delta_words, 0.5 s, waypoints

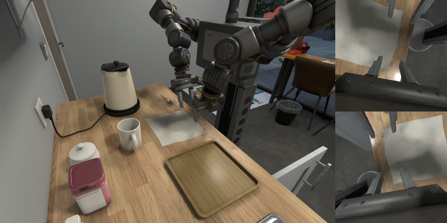R 87 406 694, 17 92 -36, -90 0 -43, 46. L 137 406 585, -11 96 25, 90 -1 43, 47. Camera 463, 0 54 84, 100 1 0

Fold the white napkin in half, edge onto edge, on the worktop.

R right 1 down 11 near 3 tipnear 1 cw 1 tipright 1 L left 1 down 11 away 3 cw 2 tipleft 1 close 3
